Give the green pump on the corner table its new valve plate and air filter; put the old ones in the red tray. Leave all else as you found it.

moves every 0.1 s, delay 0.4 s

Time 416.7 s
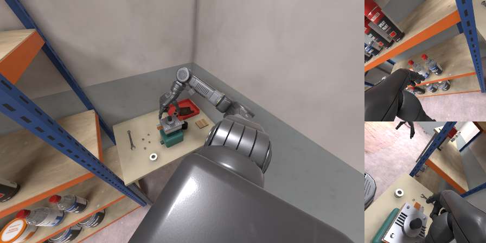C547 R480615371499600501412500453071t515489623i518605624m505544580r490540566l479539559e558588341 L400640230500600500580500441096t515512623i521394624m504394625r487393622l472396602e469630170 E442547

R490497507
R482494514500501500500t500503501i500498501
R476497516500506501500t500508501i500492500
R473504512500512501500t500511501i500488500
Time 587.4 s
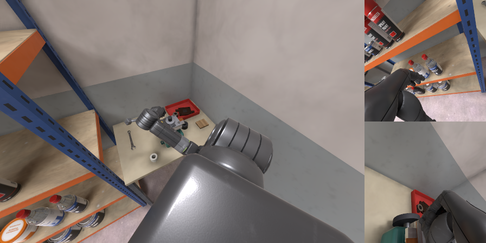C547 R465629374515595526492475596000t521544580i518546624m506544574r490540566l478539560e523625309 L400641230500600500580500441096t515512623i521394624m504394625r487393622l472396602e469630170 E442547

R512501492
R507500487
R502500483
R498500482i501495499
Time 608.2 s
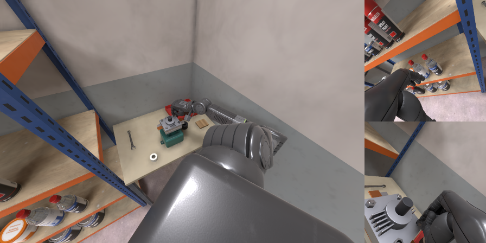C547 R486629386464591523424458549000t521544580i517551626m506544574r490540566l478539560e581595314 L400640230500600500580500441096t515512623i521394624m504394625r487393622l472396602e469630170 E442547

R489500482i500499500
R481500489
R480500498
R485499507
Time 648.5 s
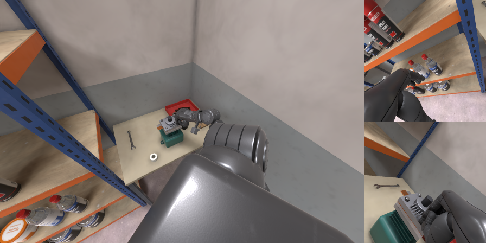C547 R491629367467592521422461548000t521544580i517546624m506544574r490540566l478539560e562621285 L400641231500600500580500441096t515512623i521394624m504394625r487393622l472396602e469630170 E442547

R513500501i500499500e504499495
R513500495
R513500490i500497499
R507499486i501496499
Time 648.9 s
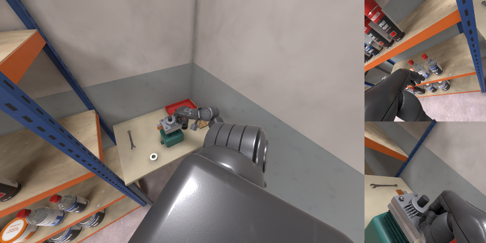C547 R493629371467592521422461548000t521544580i517550625m506544574r490540566l478539560e563620288 L400641231500600500580500441096t515512623i521394624m504394625r487393622l472396602e469630170 E442547

R495499481i501496499
R485499484i500499500
R480500493
R482499503
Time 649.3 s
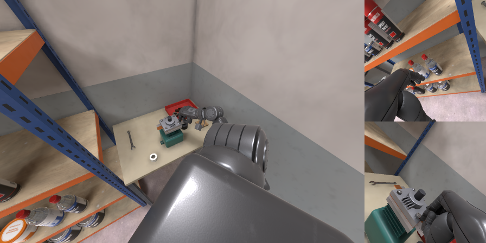C547 R498629369467592521422461548000t521544580i517549625m506544574r490540566l478539560e565620284 L400640230500600500580500441096t515512623i521394624m504394625r487393622l472396602e469630170 E442547

R488500510
R495499513
R499499514
R503499512
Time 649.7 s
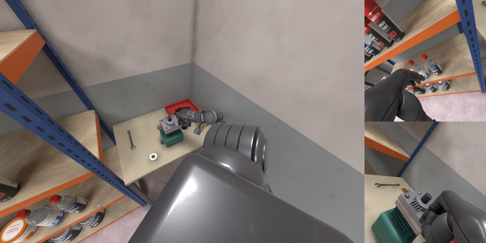C547 R493629365467592521422461548000t521544580i517547624m506544574r490540566l478539560e562621283 L400640231500600500580500441096t515512623i521394624m504394625r487393622l472396602e469630171 E442547

R507499510
R511499507
R513500501
R514500495
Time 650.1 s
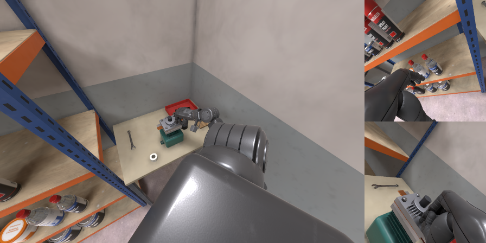C547 R491629369466592520422461548000t521544580i517548625m506544574r490540566l478539560e562621288 L400640231500600500580500441096t515512623i521394624m504394625r487393622l472396602e469630171 E442547

R514500490i501496499
R508499485
R496499481e497502483
R485499484
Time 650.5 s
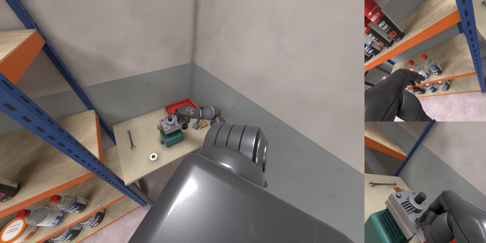C547 R495629371467592521422461548000t521544580i517551625m506544574r490540566l478539560e564620287 L400640230500600500580500441096t515512623i521394624m504394625r487393622l472396602e469630170 E442547

R479500493i500501500
R482500503
R489500510
R495499513i499502501
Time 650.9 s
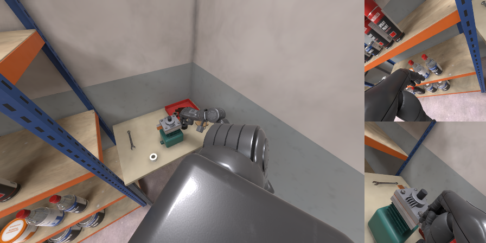C547 R497629366467592521422461548000t521544580i518547624m506544574r490540566l478539560e563621281 L400640231500600500580500441096t515512623i521394624m504394625r487393622l472396602e469630171 E442547

R499499513i499502501
R502499512
R507499512i499503501
R511499508
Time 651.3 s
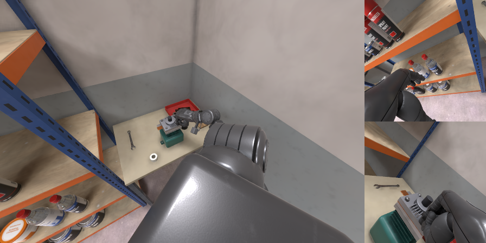C547 R491629367467592521422461548000t521544580i518546624m506544574r490540566l478539560e561622285 L400641231500600500580500441096t515512623i521394624m504394625r487393622l472396602e469630170 E442547

R514500502
R511500499i500497499
R505499501i501496499
R500499503
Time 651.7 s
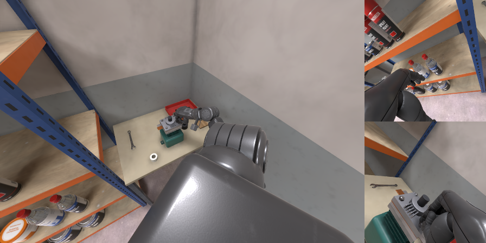C547 R493629371467592521422461548000t521544580i517551625m506544574r490540566l478539560e562621288 L400641231500600500580500441096t515512623i521394624m504394625r487393622l472396602e469630170 E442547

Ri500497499
Ri500499500
Ri500501500
hold
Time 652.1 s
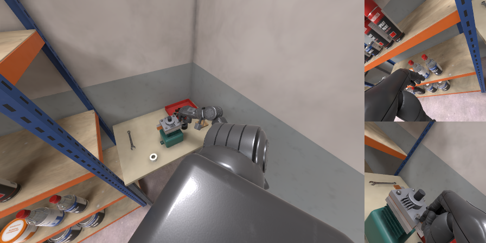C547 R496629372467592521422461548000t521544580i517548625m506544574r490540566l478539560e563620288 L400641231500600500580500441096t515512623i521394624m504394625r487393622l472396602e469630170 E442547

hold
R499499500500497499500i500502501
R498499501500493499500
R498499502500489500500
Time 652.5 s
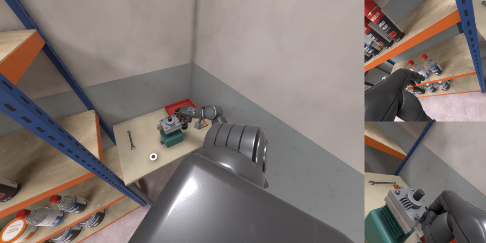C547 R496629372467592521422461548000t521544580i518546624m506544574r490540566l478539560e563620288 L400641231500600500580500441096t515512623i521394624m504394625r487393622l472396602e469630170 E442547

R498499502500487500500
R498499502500489500500
R498499501500491500500
hold
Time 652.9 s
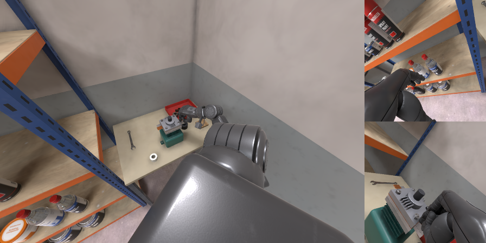C547 R496629373466592518418461542000t521544580i518548624m506544574r490540566l478539560e565619291 L400641231500600500580500441096t515512623i521394624m504394625r487393622l472396602e469630170 E442547

hold
hold
R505499494
R510499488
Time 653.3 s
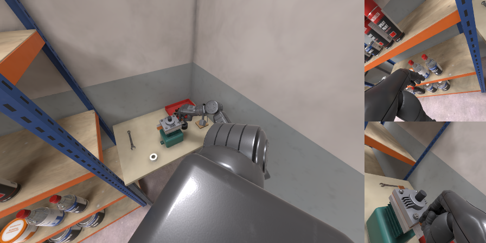C547 R495629373463592514413461532000t521544580i518548625m506544574r490540566l478539560e567617296 L400641230500600500580500441096t515512623i521394624m504394625r487393622l472396602e469630170 E442547

R505500481
R494499478
R484499484
R481499494
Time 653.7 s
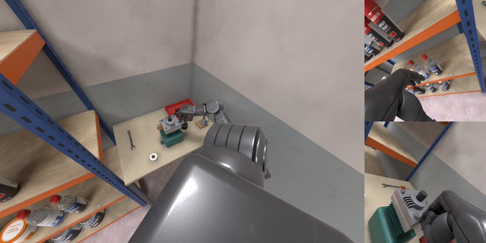C547 R498629371463592514414461532000t521544580i518548625m506544574r490540566l478539560e568616293 L400641230500600500580500441096t515512623i521394624m504394625r487393622l472396602e469630170 E442547

R484500504
R489499510
R494500512
R497499513
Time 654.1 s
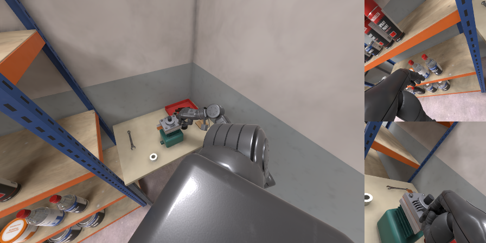C547 R493629365463592514414461532000t521544580i518548625m506544574r490540566l478539560e567618290 L400641231500600500580500441096t515512623i521394624m504394625r487393622l472396602e469630171 E442547

R502499512e497501509
R507499510i499499500e499500505
R511500505
R513499500i500496499
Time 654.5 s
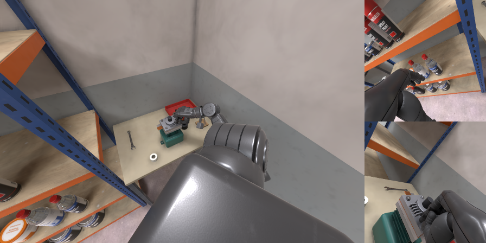C547 R491629369463592513414461532000t521544580i518549625m506544574r490540566l478539560e566618294 L400641231500600500580500441096t515512623i521394624m504394625r487393622l472396602e469630170 E442547

R514500495i500497499
R513500491i500496499
R503499485i500498499
R493499481i500501500
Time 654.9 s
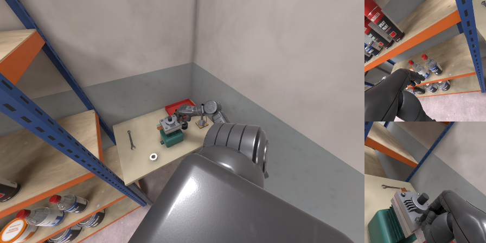C547 R495629372463592514414461532000t521544580i517551626m506544574r490540566l478539560e566617294 L400640230500600500580500441096t515512623i521394624m504394625r487393622l472396602e469630170 E442547

R484499485
R481500494i500501500
R484499504i500499500
R490499510i500498500
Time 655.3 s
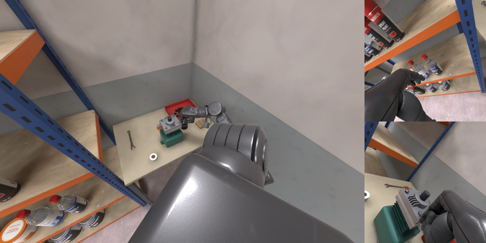C547 R497629367463592514414461532000t521544580i517546624m506544574r490540566l478539560e568617290 L400640230500600500580500441096t515512623i521394624m504394625r487393622l472396602e469630170 E442547

R494499513
R497499513i500501500
R502499513
R508499512
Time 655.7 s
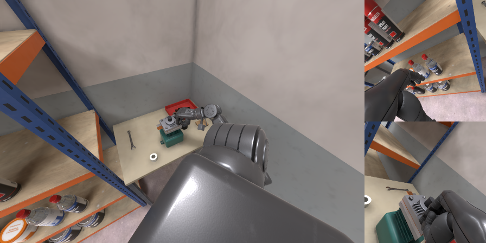C547 R492629367464592514413461532000t521544580i517547624m506544574r490540566l478539560e566618292 L400640231500600500580500441096t515512623i521394624m504394625r487393622l472396602e469630170 E442547

R512500507i500498499
R514500501i500497499
R514500495
R512499491
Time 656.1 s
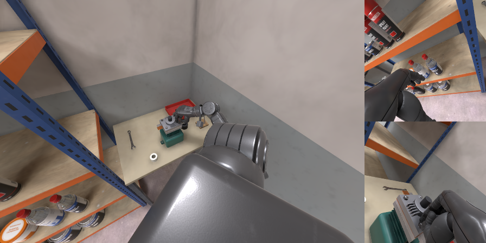C547 R492629371463592513414461532000t521544580i517551625m506544574r490540566l478539560e566618295 L400641231500600500580500441096t515512623i521394624m504394625r487393622l472396602e469630170 E442547

R504498485i501496499
R494499481i500498500
R484500485i500499500
R480500494i500501500
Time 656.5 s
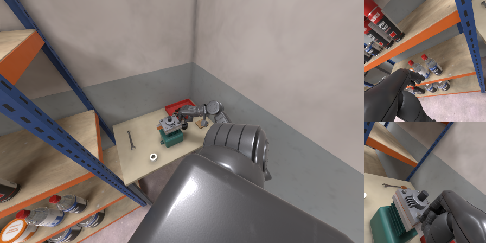C547 R497629370463592514414461532000t521544580i517548624m506544574r490540566l478539560e568617292 L400640230500600500580500441096t515512623i521394624m504394625r487393622l472396602e469630170 E442547

R484499504
R490499510
R495499512
R497499513i499502501
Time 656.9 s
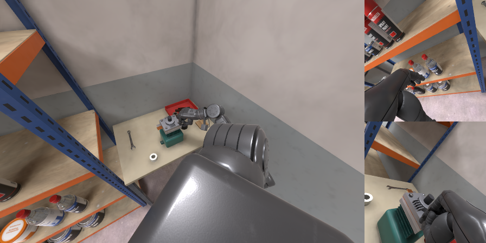C547 R494629365463592514414461532000t521544580i517546624m506544574r490540566l478539560e567618289 L400640231500600500580500441096t515512623i521394624m504394625r487393622l472396602e469630171 E442547

R502499513
R508500513i499502501
R512500507e501499500
R513499501
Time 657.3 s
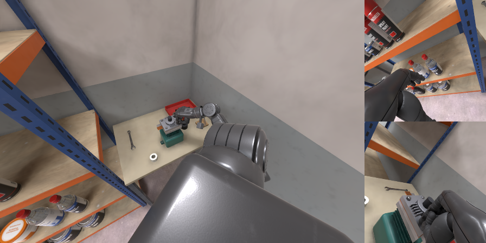C547 R491629369463592513413461531000t521544580i518546624m506544574r490540566l478539560e566618294 L400640231500600500580500441096t515512623i521394624m504394625r487393622l472396602e469630171 E442547

R514499495i500497499
R512499491
R504499484
R494499480
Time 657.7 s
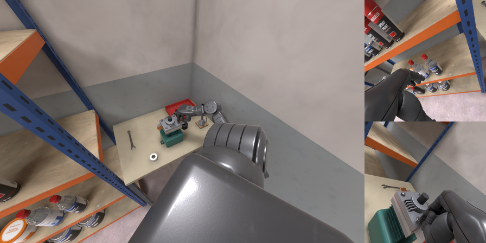C547 R495629372463592514414461532000t521544580i517550625m506544574r490540566l478539560e566617294 L400640230500600500580500441096t515512623i521394624m504394625r487393622l472396602e469630170 E442547

R485500485
R481500494
R483499504
R489499510
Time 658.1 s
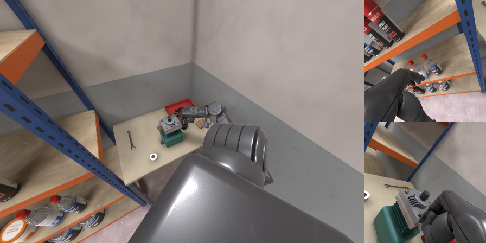C547 R497629367463592514414461532000t521544580i517547624m506544574r490540566l478539560e568617290 L400640230500600500580500441096t515512623i521394624m504394625r487393622l472396602e469630170 E442547

R494499513
R497499513i500502501
R503499513
R508499511
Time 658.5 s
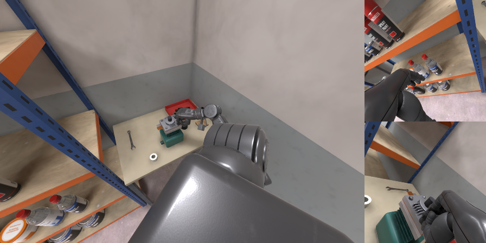C547 R491629367463592513413461531000t521544580i517546624m506544574r490540566l478539560e566618291 L400641231500600500580500441096t515512623i521394624m504394625r487393622l472396602e469630170 E442547

R511500506
R513500500i500497499
R513500495
R513499491i500496499
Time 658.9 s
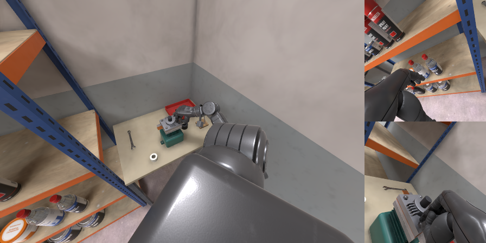C547 R492629371463592514414461532000t521544580i517551626m506544574r490540566l478539560e565618295 L400641231500600500580500441096t515512623i521394624m504394625r487393622l472396602e469630170 E442547

R504499484i500497499
R494499481
R484500485i500499500
R481499494
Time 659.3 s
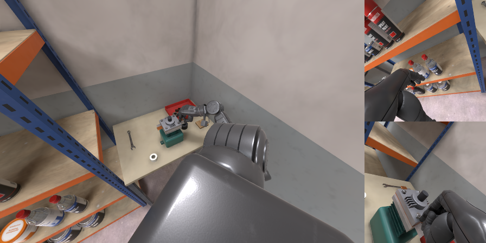C547 R498629370463592514414461532000t521544580i517549625m506544574r490540566l478539560e567617292 L400640230500600500580500441096t515512623i521394624m504394625r487393622l472396602e469630170 E442547

R484499504
R489499510
R494500513
R497499513
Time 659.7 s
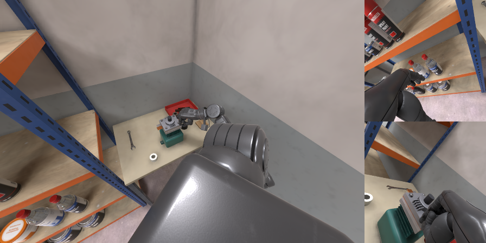C547 R494629365463592514414461532000t521544580i517547624m506544574r490540566l478539560e567618289 L400641231500600500580500441096t515512623i521394624m504394625r487393622l472396602e469630171 E442547

R503499512
R507499511
R511499506e501499500
R512499502
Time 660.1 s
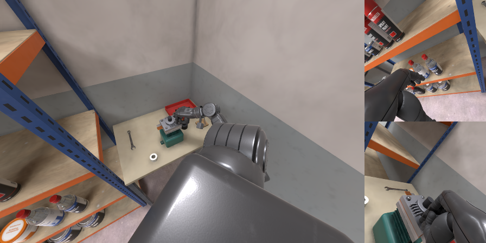C547 R491629370463592513413461531000t521544580i517549625m506544574r490540566l478539560e565618294 L400641231500600500580500441096t515512623i521394624m504394625r487393622l472396602e469630171 E442547

R507500501
R501500503
Ri500498499
R498499502i500499500
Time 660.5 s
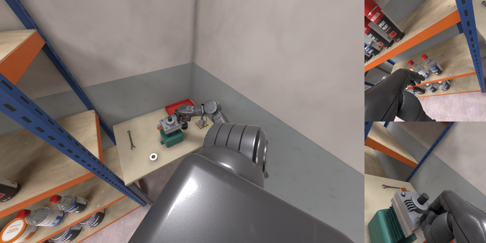C547 R495629372463592514414461532000t521544580i517551625m506544574r490540566l478539560e566618294 L400641230500600500580500441096t515512623i521394624m504394625r487393622l472396602e469630170 E442547

hold
hold
R499499500
R502499497
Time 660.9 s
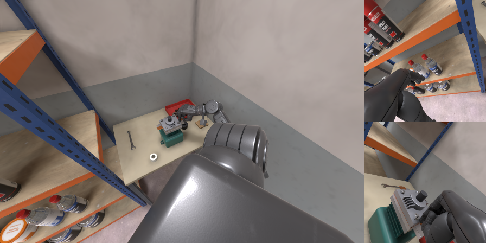C547 R495629373463592514414461532000t521544580i517547624m506544574r490540566l478539560e566617295 L400641231500600500580500441096t515512623i521394624m504394625r487393622l472396602e469630170 E442547

R508499492
R508499484
R500499478
R489499480
R482499489
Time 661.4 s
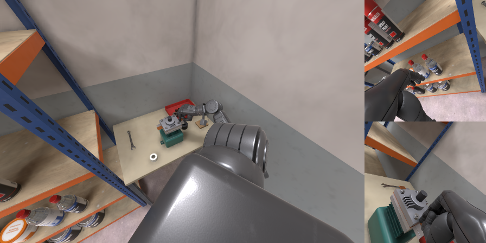C547 R496629372463592514414461532000t521544580i517548624m506544574r490540566l478539560e566617294 L400641230500600500580500441096t515512623i521394624m504394625r487393622l472396602e469630170 E442547

R482499500
R486499507
R492500511
R495499513
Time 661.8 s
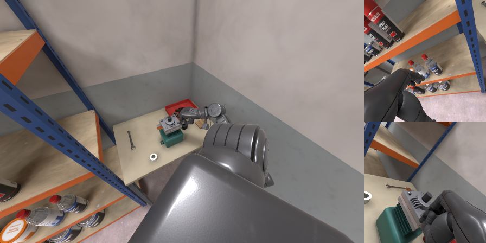C547 R496629365463592514414461532000t521544580i517547624m506544574r490540566l478539560e567618289 L400641231500600500580500441096t515512623i521394624m504394625r487393622l472396602e469630171 E442547

R500499513
R505499513
R510500509i500499500
R512500503
